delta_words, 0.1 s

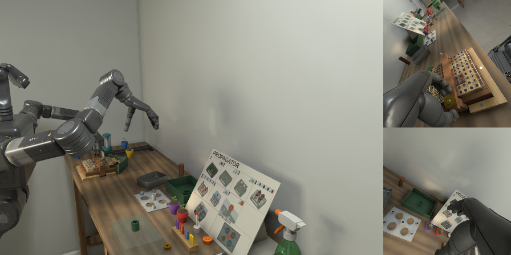R -210 331 1301, 0 100 0, 93 0 37, 96, tips 15 -12 123, 21 106 124, 4 106 125, -13 107 122, -28 104 102. L -582 629 1858, -1 100 -1, -63 0 78, 36, tips 15 -21 124, 24 -72 125, 6 -72 125, -10 -41 61, -21 -40 56. Base. Camera 713, 0 25 97, 100 1 0

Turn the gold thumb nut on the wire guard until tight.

R left 1 tipaway 0t500500500 L left 2 ccw 27 open 1t500500500i500500500m500500500r500500504l500500502 B500500500
